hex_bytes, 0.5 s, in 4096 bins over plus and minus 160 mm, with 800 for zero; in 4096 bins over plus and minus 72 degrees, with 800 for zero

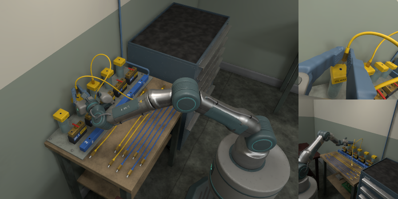R -322 860 941, -60 0 80, 80 -1 60, 12. Base. Camera 1051, 2 70 71, 100 -3 0

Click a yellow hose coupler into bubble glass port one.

7F97FA80F800800800FF7800800800
